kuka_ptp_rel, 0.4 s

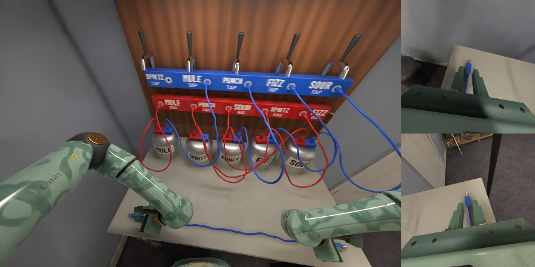R joints 70 59 -131 126 94 -137 60, 195 -440 52, -12 -79 -60, -99 15 1, 21. L joints 81 9 -134 111 120 -134 67, 287 221 52, 13 78 -61, 99 -15 2, 20. Torso joints 375. Base. Camera 135 -1 616, 72 -1 -69, -2 -100 0

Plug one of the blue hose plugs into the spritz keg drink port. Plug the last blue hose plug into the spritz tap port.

R: PTP_REL {A1 -2.86, A2 0.37, A3 1.46, A4 -2.62, A5 -4.68, A6 2.60, A7 -3.98}
L: PTP_REL {A1 -2.05, A2 1.07, A3 0.15, A4 -2.38, A5 -2.44, A6 0.27, A7 -1.70}
